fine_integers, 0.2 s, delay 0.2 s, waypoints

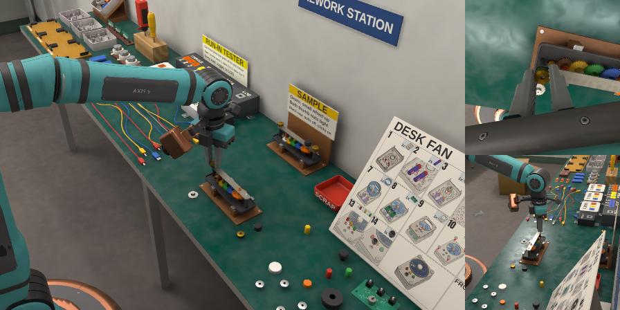R 594 -193 884, 0 0 -100, 17 -98 0, 17. Camera -124 -869 1639, 61 52 -60, 64 -76 0
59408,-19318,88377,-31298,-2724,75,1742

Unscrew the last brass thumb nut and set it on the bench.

59409,-19358,88425,-25814,-17878,53,33
